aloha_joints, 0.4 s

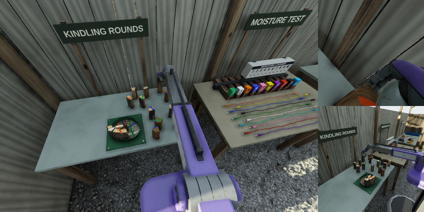R joints 6 84 295 14 -49 -23, 925 -50 118, 0 0 -100, 98 19 0, 38, tips 15 19 122, 23 73 123, 6 71 123, -8 28 68, -16 30 59. Torso joints 699. Base. Head -12 50. Camera 32 155 874, 63 -13 -77, -21 -98 0
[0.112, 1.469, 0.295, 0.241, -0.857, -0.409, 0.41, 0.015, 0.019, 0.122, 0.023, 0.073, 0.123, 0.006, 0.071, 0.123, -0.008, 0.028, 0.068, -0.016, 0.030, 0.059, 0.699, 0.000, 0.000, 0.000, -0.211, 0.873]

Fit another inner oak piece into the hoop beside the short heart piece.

[0.124, 1.512, 0.297, 0.300, -0.927, -0.519, 0.25, 0.019, 0.055, 0.107, 0.021, 0.052, 0.119, 0.006, 0.052, 0.116, -0.008, 0.028, 0.064, -0.016, 0.031, 0.058, 0.699, 0.000, 0.000, 0.000, -0.211, 0.873]
